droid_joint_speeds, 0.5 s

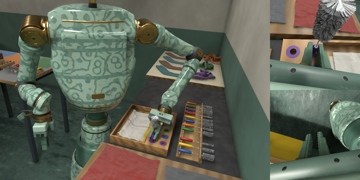R joints -19 20 -13 134 147 123 75, 247 -237 46, 13 -1 -99, -99 9 -13, 15. L joints -2 71 -53 121 -26 -12 72, 309 225 64, 56 -58 -59, -72 -70 0, 13. Torso joints 405. Base. Camera 987 -77 646, -86 26 -43, 27 96 5

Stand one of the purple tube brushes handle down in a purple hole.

[0.00, 0.00, 0.00, 0.00, 0.00, 0.00, 0.00, 0.86, 0.00, 0.00, 0.00, 0.00, 0.00, 0.00, 0.00, 0.75, 0.000, 0.000, 0.000, 0.000]
